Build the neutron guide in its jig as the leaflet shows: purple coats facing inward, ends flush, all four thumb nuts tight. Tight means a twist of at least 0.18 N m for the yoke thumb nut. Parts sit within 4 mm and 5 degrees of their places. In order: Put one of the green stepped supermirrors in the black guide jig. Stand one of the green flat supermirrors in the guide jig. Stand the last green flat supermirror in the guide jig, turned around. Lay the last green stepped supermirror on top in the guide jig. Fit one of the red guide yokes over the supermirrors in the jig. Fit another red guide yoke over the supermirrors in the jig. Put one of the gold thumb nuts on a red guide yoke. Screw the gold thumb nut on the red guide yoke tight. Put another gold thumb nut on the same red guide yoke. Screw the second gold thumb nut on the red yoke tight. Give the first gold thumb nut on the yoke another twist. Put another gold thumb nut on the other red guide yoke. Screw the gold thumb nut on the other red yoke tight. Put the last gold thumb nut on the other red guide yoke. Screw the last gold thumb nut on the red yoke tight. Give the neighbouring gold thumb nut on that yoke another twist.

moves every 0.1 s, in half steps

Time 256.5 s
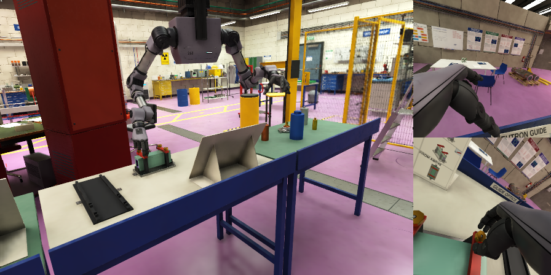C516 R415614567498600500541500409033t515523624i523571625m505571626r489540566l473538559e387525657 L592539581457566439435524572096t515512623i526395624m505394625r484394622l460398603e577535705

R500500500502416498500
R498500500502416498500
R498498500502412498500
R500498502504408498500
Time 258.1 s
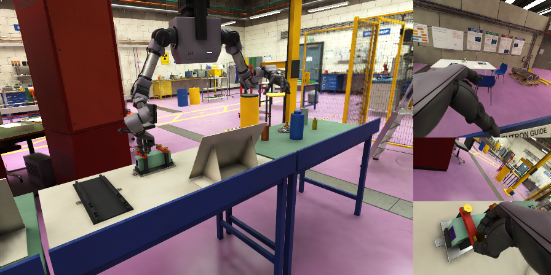C516 R414614567500600499521501598026t515526624i522566625m505566625r489540566l473538559e404539617 L592539580457566439435524572096t515512623i526395624m505394625r484394622l460398603e577535705

R500500500502488502500t500499500i500495500m500496500
Ri500495500m500496500
R500500502500498500500i500499500m500496500
Rm500496501
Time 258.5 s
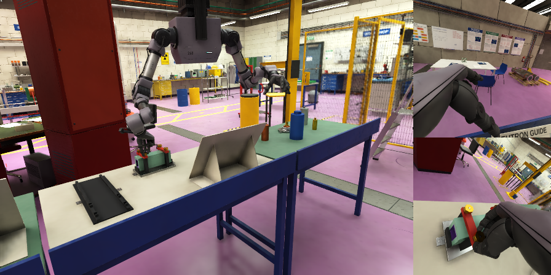C516 R414614567500600500517500599023t515524624i522563626m505561625r489540566l473538559e406540616 L592539581457566439435524572096t515512623i526395624m505394625r484394622l460398603e577535705

Rm500496500
R500500500500508500500m500495500
R500500500500528500500t501509499i500495499m500496498r500500499
R498500500500554500500t501518495i499491497m500494496r500500497l500500497
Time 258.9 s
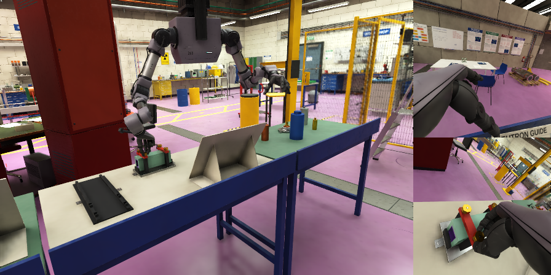C516 R415614567500600500529500596019t515526624i522562625m505558625r489540565l473538559e404539616 L592539581457566439435524572096t515512623i526395624m505394625r484394622l460398603e577535705

R498500500500582500500t502520494i499490496m500492495
R498500500500600500500t503522493i499489496m500490495r500500497
R500498502500612500500t505525492i499488496m500489495r500500497l500500498
R500498502500612498500t505528490i499486495m500487494l500500498
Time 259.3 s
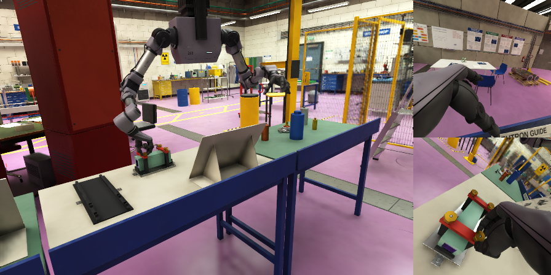C516 R415614567498600500584501554017t513527624i522561625m505558625r489540561l473538556e388530620 L592539580457566439435524572096t515512623i526395624m505394625r484394622l460398603e577535705

R498498504498612498500t506532487i499484494m500486492r500500497l500500498
R498498504498614498500t507534486i499483494m500485492l500501498
R500498504498612498500r500501497l500501498
R500500506500610498500l500501498
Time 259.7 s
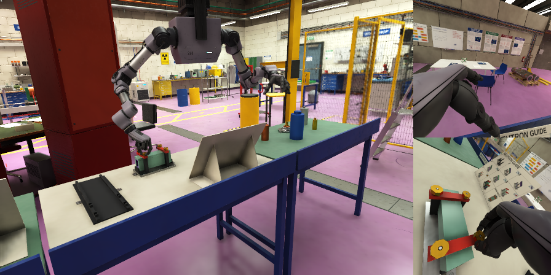C516 R414614566499600500598501479016t513528624i522561625m505558625r488541558l473538553e375518630 L592539580456566439435524572096t515512623i526395624m505394625r484394622l460398603e578535705

R500500506500602498500i499482493r500501498l500501498
R502500506498594498500
R502500508498590500500
R502498506498588500500r500501499l500501499
